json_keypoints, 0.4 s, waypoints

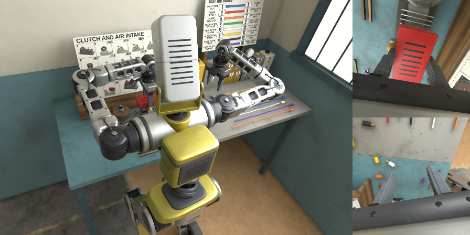R 284 -375 974, 0 0 -100, -97 -26 0, 58. L 379 -51 905, 0 1 -100, 100 -7 0, 56. Base. Camera -481 362 1696, 60 -42 -68, -49 -87 10
{"right": {"points": [283.8, -375.3, 1093.7, 322.0, -365.1, 973.9, 246.8, -385.3, 973.5]}, "left": {"points": [379.1, -51.2, 1025.5, 417.4, -53.3, 905.6, 341.4, -47.8, 905.4]}, "base": [0.0, 0.0, 0.000]}

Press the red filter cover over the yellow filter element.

{"right": {"points": [283.8, -375.2, 1093.4, 321.9, -365.1, 973.6, 246.6, -385.2, 973.3]}, "left": {"points": [378.9, -51.1, 1025.5, 424.8, -53.7, 905.6, 333.9, -47.2, 905.3]}, "base": [0.1, -0.1, 0.000]}
